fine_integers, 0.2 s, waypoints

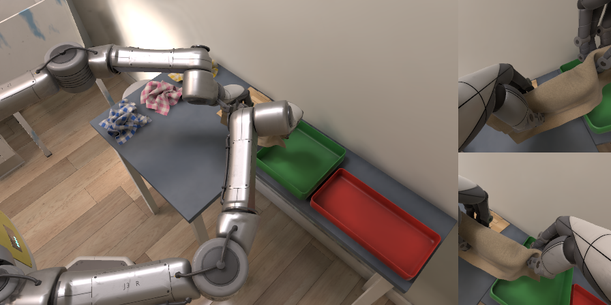R 820 -229 156, -2 17 -99, 99 17 1, 0, tips 18 48 132, 24 64 136, 7 63 135, -11 58 132. L 799 -104 127, 5 -16 -99, -98 -17 -2, 18, tips 16 -33 134, 25 -67 136, 6 -66 135, -11 -67 132. Base. Camera 336 -626 968, 34 45 -83, 73 -68 -7
82044,-22898,15615,-19412,-22994,-1743,0,1827,4773,13197,2429,6352,13560,669,6251,13492,-1140,5768,13157,79921,-10395,12680,23273,-19559,2174,1779,1561,-3273,13425,2527,-6725,13609,625,-6620,13503,-1098,-6709,13150,0,0,0

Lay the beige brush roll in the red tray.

82067,-22899,15606,-19408,-22993,-1747,0,1937,6207,12549,2336,5091,13108,611,5657,13201,-1141,5762,13158,79925,-10406,12700,23272,-19563,2175,277,1564,-3570,13372,2493,-6435,13535,617,-6543,13453,-1101,-6721,13145,267,-865,-49
